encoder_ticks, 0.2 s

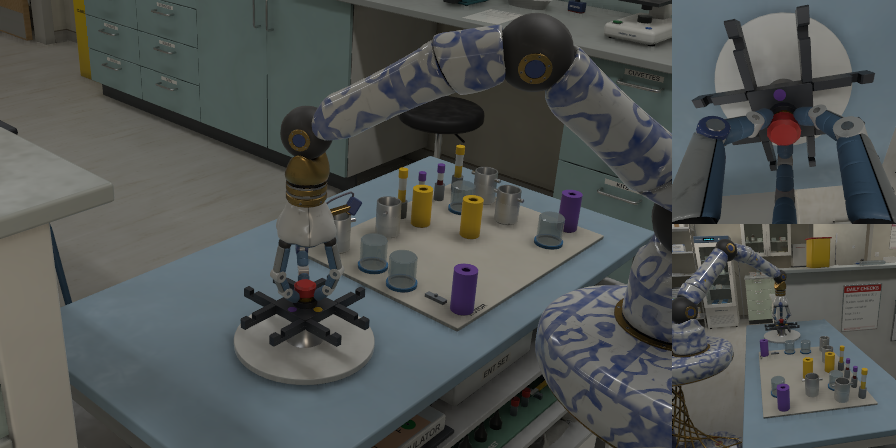R joints -48 42 -17 81 14 59 -115, 493 323 101, -1 0 -100, -79 61 0, 26, tips 0 -21 146, 19 9 146, -18 12 146. Torso joints 528. Base. Camera -310 1124 764, 61 -66 -44, -72 -69 3
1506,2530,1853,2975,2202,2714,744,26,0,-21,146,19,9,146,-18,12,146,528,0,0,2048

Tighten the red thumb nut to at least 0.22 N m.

1467,2536,1791,2977,2246,2719,1021,25,0,11,125,-23,-13,110,21,-13,110,528,0,0,2048
